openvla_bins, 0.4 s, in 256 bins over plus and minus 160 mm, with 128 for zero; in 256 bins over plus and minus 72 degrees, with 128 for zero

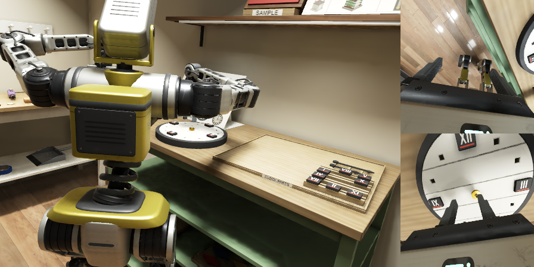R -47 -70 1280, -8 95 30, 73 26 -63, 47. L -375 -142 1114, -8 95 29, 100 8 2, 110. Base. Camera 388, 8 -95 -29

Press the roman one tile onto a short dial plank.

188 147 82 128 127 127 108 128 128 128 128 128 128 255 128 128 128
